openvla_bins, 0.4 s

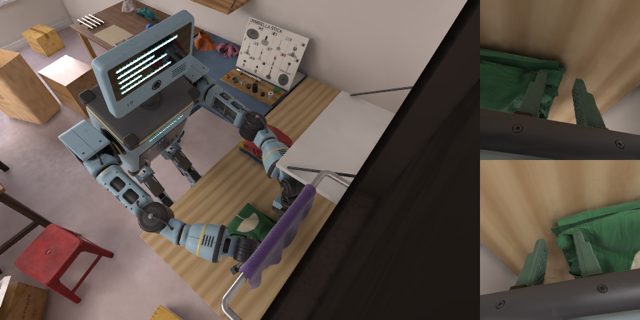R 87 360 1005, 33 37 87, -76 -44 48, 34. L 177 265 1073, -7 82 57, 81 38 -45, 34. Base. Camera 1854, -4 -58 -81

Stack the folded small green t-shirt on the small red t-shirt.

137 131 113 112 150 124 78 141 128 115 112 140 109 78 128 128 128
